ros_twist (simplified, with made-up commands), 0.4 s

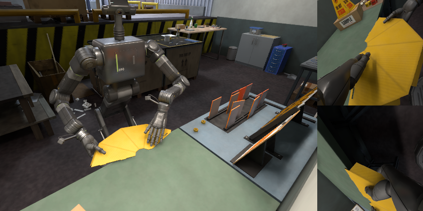R 394 -330 825, 87 47 13, 18 -6 -98, 0, tips 16 39 123, 24 52 126, 4 51 123, -13 49 122, -27 50 110. L 410 -29 823, -17 1 -99, -60 79 11, 30, tips 55 -104 74, 27 -143 97, 5 -154 102, -18 -145 97, -40 -121 88. Base. Camera 1018 -504 1487, -66 54 -53, 62 79 3

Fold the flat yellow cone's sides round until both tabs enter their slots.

right_twist: {linear: {x: 0.006, y: 0.006, z: 0.074}, angular: {x: -0.33, y: 0.22, z: 0.00}}
right_gripper: {position: 0.000}
right_thumb: {thumb_x: 0.000, thumb_y: 0.000, thumb_z: 0.000}
right_index: {index_x: -0.001, index_y: -0.003, index_z: 0.000}
right_middle: {middle_x: 0.000, middle_y: 0.000, middle_z: 0.000}
right_ring: {ring_x: 0.002, ring_y: -0.014, ring_z: -0.009}
right_little: {little_x: 0.000, little_y: 0.000, little_z: 0.000}
left_twist: {linear: {x: 0.004, y: -0.006, z: 0.010}, angular: {x: 0.00, y: 0.00, z: 0.00}}
left_gripper: {position: 0.014}
left_thumb: {thumb_x: 0.000, thumb_y: 0.000, thumb_z: 0.000}
left_index: {index_x: 0.000, index_y: 0.000, index_z: 0.000}
left_middle: {middle_x: 0.000, middle_y: 0.005, middle_z: 0.002}
left_ring: {ring_x: 0.000, ring_y: 0.000, ring_z: 0.000}
left_little: {little_x: 0.000, little_y: 0.000, little_z: 0.000}
cmd_vel: {linear: {x: 0.000, y: 0.000}, angular: {z: -0.002}}
